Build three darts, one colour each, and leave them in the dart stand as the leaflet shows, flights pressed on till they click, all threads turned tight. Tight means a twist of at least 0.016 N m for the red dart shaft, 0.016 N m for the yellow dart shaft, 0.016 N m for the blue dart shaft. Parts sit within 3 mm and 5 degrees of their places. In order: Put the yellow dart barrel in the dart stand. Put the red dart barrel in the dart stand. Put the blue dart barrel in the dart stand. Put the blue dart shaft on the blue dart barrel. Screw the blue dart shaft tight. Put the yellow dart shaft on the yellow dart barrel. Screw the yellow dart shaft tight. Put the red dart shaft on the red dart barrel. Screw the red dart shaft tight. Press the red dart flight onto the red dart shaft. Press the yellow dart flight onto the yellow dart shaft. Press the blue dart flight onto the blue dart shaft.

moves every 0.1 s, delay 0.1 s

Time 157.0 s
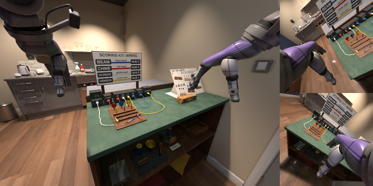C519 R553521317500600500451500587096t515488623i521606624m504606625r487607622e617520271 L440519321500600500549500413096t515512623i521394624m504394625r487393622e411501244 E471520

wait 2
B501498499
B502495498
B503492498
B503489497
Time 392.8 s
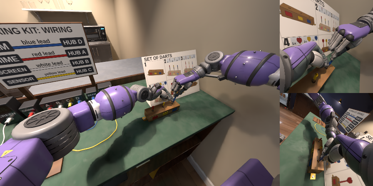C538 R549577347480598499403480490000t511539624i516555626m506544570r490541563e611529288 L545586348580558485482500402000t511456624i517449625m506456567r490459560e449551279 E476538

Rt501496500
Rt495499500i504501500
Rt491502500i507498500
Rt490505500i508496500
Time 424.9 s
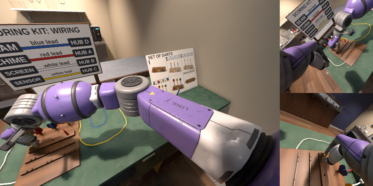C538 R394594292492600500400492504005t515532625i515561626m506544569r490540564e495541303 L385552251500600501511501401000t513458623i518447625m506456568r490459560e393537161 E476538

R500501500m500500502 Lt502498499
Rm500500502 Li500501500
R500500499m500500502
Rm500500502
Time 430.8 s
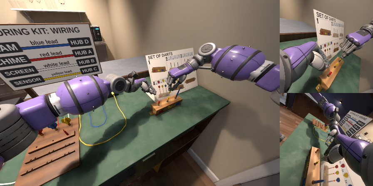C538 R542572353480598500403481483000t515538624i516554626m507544563r490542556e605534295 L521575351579560490489499401000t514461623i517449625m506456568r490459561e430545276 E476538

R500502500
Rt502509497m500501499r500501499
hold
hold
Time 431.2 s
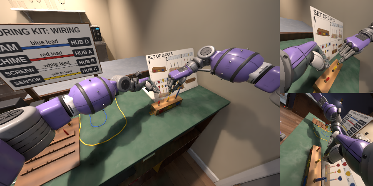C538 R543574353481598500403481483000t515538624i516554626m507545563r490543556e605535295 L524575354581558491488500401000t514461623i517449625m506456568r490459561e434547277 E476538

L513511500
Rt502508498i501492498r500500501 L524521500
Rt502505499i501495499m500499502r500499502 L527524499500499501500
Rm500499503r500499503 L522520499500499501500
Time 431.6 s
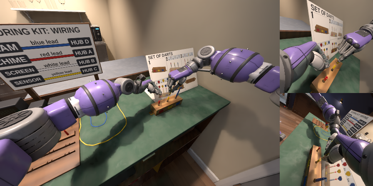C538 R543574353481598500403481483000t515538624i516555626m507545563r490543555e605535295 L529580354581558491488500401000t514461623i517449625m506456568r490459561e438549278 E476538

Rm500499504r500499503 L517515499
L512509499t501497500e510501502
L509505499i500504499e507498502
L506502499
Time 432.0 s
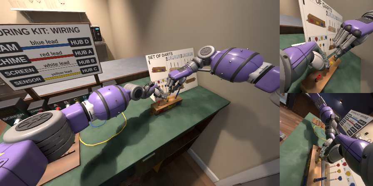C538 R543574353481598500403481483000t516538625i516555626m507544567r490542559e605535295 L537586354581559491489500401000t514461623i517449625m506456568r490459561e445552279 E476538

L504500499t501497499i500504499
Rt500505498m500500501r500499501 Li501503499
hold
hold
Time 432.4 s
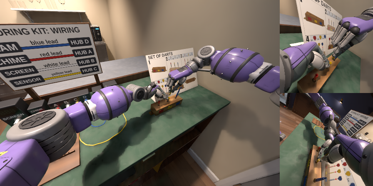C538 R543574353481598500403481483000t516538625i516555626m507544567r490542559e605535295 L539587353581559491489500401000t514461624i517449625m506456568r490459561e446551279 E476538

L501500500
L502500500i500504499
L503500500
hold
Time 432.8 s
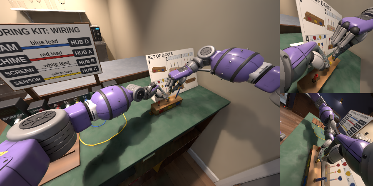C538 R543574353481598500403481483000t515537624i516555626m507544568r490541560e605535295 L539587353581559491489500401000t514460624i517449625m506456568r490459561e446551279 E476538

L503500500
hold
hold
L503501500
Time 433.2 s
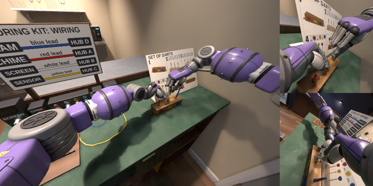C538 R543574353481598500403481483000t515537624i516555626m507544568r490541560e605535295 L539587354580559491489500401000t514460624i517450625m506456568r490459561e447551279 E476538

Lt502496499
Lt502495499i501504499m500500499r500500499
L504500499
hold
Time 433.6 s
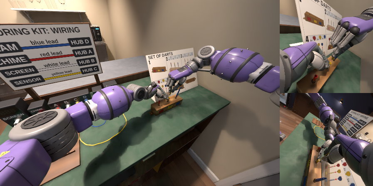C538 R543574353481598500403481483000t515537624i516555626m507544568r490541560e605535295 L539587354581559491489500401000t514460624i517451625m506456568r490459561e447551279 E476538

hold
hold
R503504499500500504500
R505507498501500507500
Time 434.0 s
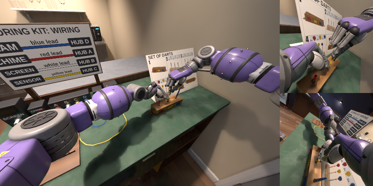C538 R543574353481598500403481483000t515537624i516555626m507544568r490541560e605535295 L539587354580559491489500401000t513460624i518451625m506456568r490459560e447551279 E476538

R505507498501500506500
R502505499
R500504500
R500504500
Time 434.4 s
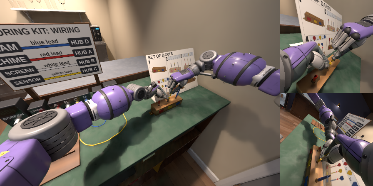C538 R544576352474596500405474482000t515537624i516555626m507544568r490541560e607535293 L539587354580559491489500401000t513459623i518451625m506456568r490459560e447551279 E476538

hold
hold
hold
hold
R500501501
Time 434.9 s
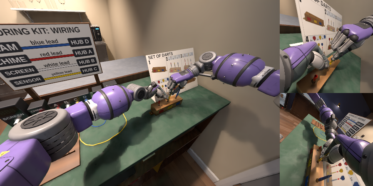C538 R544577352474596500405474482000t515537624i516555626m507544568r490541560e607535293 L539587354580559491489500401000t513459623i518451625m506456568r490459560e447551279 E476538

hold
R501502501
R502502500
hold
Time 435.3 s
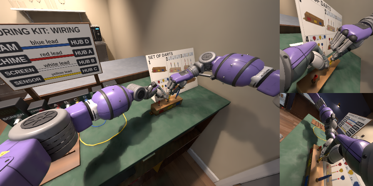C538 R544578353474596500405474482000t515538624i516555626m507544568r490541560e606536293 L539587354580559491489500401000t513459623i518451625m506456568r490459560e447551279 E476538

R501502499
R500501499
hold
R500501500t501505499i501493497
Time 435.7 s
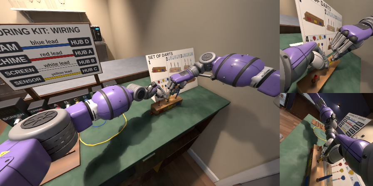C538 R544578352474596500405474482000t515538624i516555626m507544568r490541560e607536293 L539587354580559491489500401000t513459623i518451625m506456568r490459560e447551279 E476538

R500501501
Rt501507498i501492497m500500499r500501499
Rt502508498m500500498r500501498
R501501500t502509497i502491497m500500497
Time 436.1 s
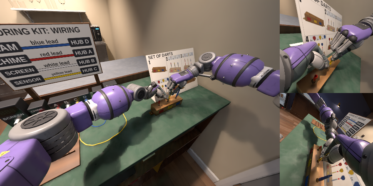C538 R544578353474597500405474482000t515537624i516554625m507544567r490542559e606536293 L539587354580559491489500401000t513459623i518451625m506456568r490459560e447551279 E476538

Rr500501498
Rm500501498r500501498
Rt501508498m500501498
hold
hold
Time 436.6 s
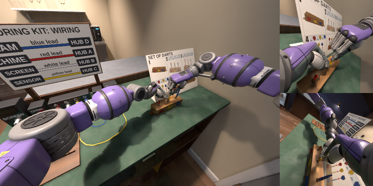C538 R544578353474597500405474482000t515538624i517554626m507545564r490543557e606536293 L539587354580559491489500401000t513459623i518451625m506456568r490459560e447551279 E476538

R501499500
hold
Rt501507498i500492497
Rt501505498i500495498m500500501r500500501
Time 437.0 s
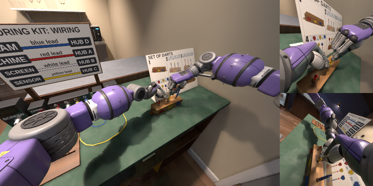C538 R544578353474597500405474482000t515538625i517554626m507545563r490543556e606536293 L539587354580559491489500401000t513459623i518451625m506456568r490459560e447551279 E476538

Rt501505499m500499503r500499502
Rr500499503
R501499500m500499503
R501498500
